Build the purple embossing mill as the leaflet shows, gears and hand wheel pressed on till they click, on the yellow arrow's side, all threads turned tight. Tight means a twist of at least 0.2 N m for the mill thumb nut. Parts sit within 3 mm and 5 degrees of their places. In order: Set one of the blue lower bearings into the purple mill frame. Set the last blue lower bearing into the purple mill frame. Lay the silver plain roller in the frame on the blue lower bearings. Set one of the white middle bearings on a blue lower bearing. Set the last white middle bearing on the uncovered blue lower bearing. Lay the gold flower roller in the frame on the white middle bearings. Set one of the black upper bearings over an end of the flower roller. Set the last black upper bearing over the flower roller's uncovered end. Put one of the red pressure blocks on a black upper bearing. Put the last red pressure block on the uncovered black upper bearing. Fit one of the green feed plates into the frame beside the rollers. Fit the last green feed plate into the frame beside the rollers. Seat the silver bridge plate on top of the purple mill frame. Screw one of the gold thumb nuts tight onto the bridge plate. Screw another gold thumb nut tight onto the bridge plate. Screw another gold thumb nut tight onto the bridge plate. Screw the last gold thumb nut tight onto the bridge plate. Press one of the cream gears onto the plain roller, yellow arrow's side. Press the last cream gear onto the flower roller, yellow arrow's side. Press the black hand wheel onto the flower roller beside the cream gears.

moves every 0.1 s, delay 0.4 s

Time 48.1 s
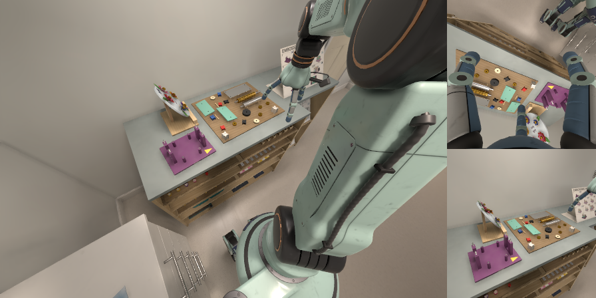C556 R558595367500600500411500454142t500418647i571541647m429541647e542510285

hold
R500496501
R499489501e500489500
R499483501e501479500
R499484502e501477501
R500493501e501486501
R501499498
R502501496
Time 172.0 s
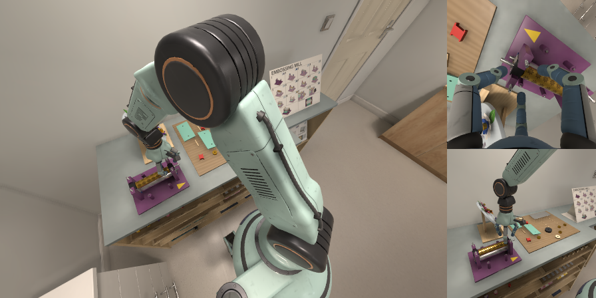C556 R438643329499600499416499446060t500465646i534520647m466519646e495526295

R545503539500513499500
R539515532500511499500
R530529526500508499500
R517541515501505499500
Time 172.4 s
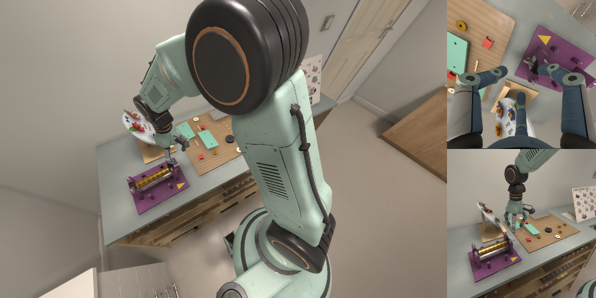C556 R450634339499600500410499457060t500465646i534520647m466519646e505520294

R505546505
R500538500
R500526499
R500513499
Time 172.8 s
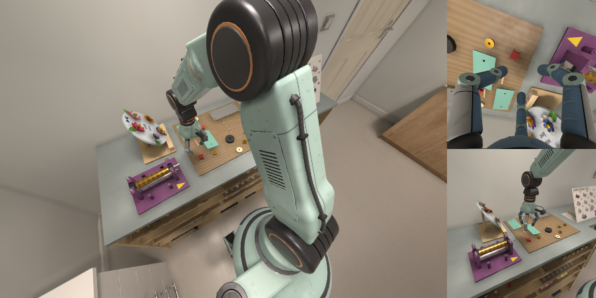C556 R466642352499600499404499471060t500465646i534520647m466519646e509522301

R500504500
hold
hold
Rt500498500i497498501m503499501
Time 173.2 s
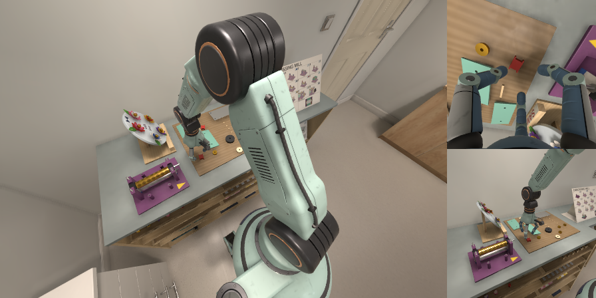C556 R467657353500600500404500471060t500465646i534520647m466519646e504529308

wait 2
Ri497498501m503498501
Ri497498501m503498501
Rm503498501
Ri497499501m503498501
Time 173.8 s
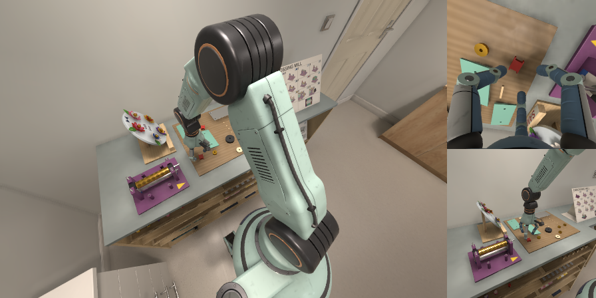C556 R466657353500600500404500471059t500463646i533519647m467519647e504529309

Ri497499501m503498501
Ri497498501m503498501
Ri496498500m504498500
Ri495497500m504498500
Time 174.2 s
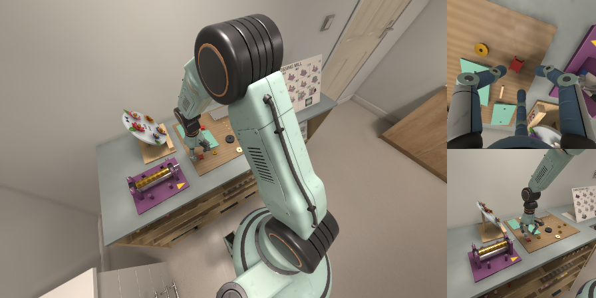C556 R466657353500600500404500471054t500463646i529516648m471517648e504529309

Ri495497499m505497499
Ri495497499m505497499
Ri495497499m505497499
Ri495497499m504498499
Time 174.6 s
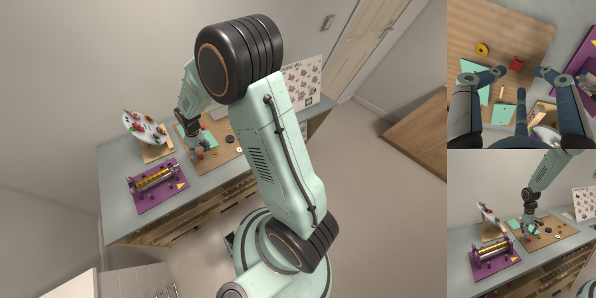C556 R466657353500600500404500471048t500463646i525515649m475515649e504529309

Ri495497499m504498499
Ri495497499m504498499
Ri495497499m504498500
Ri496498499m504498499
